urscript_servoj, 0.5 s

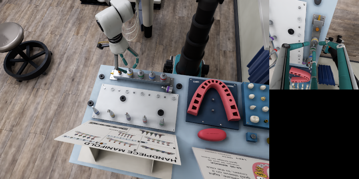R joints 21 71 -31 126 76 -87 -118, 425 -347 100, 1 15 -99, -95 31 4, 39, tips 0 -26 200, 23 13 199, -23 13 199. Torso joints 490. Base. Camera 905 -146 868, -42 -17 -89, -22 97 -8
servoj([0.3638, 1.2383, -0.5454, 2.1929, 1.3251, -1.5133, -2.0600])
rq_move(198)
set_thumb([0.000, -0.026, 0.200])
set_index([0.023, 0.013, 0.199])
set_middle([-0.023, 0.013, 0.199])
set_torso([0.490])
set_base([0.000, 0.000, 0.0000])

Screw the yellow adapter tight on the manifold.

servoj([0.4617, 1.1595, -0.7217, 2.2110, 1.1402, -1.6227, -2.7728])
rq_move(197)
set_base([0.000, 0.000, 0.0002])
